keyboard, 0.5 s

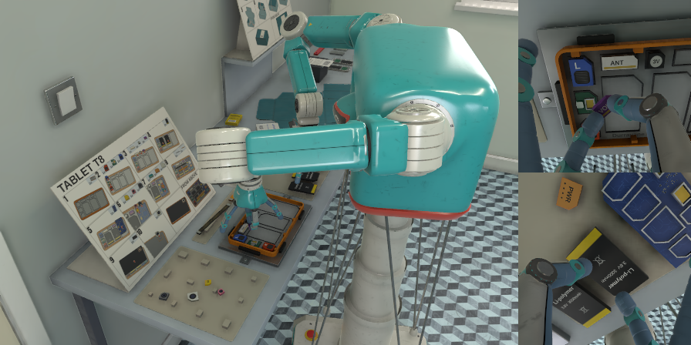R 133 791 1165, 0 100 0, 95 0 -32, 34, tips 0 -24 123, 96 0 109, 0 23 123, -97 0 108. L -30 777 889, 1 100 0, -29 0 96, 10, tips 0 13 122, 76 0 122, 0 -10 122, -79 0 120. Base. Camera 837, -1 57 82, 100 1 0

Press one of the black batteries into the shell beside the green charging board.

L> d6 f13 w82 e36 x10 ring 1 0 1
